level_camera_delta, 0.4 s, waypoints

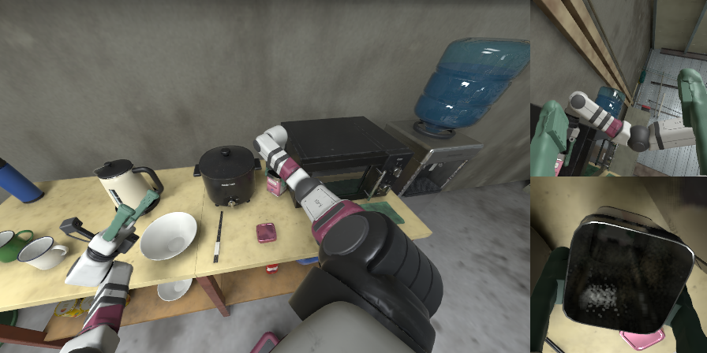R 48 521 578, 4 100 7, 74 2 -67, 81. L -292 322 269, 63 -61 48, 15 -51 -85, 100. Camera 658, 0 67 75, 100 0 0

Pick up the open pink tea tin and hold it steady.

R493391468530455501491 L500499499500500500500
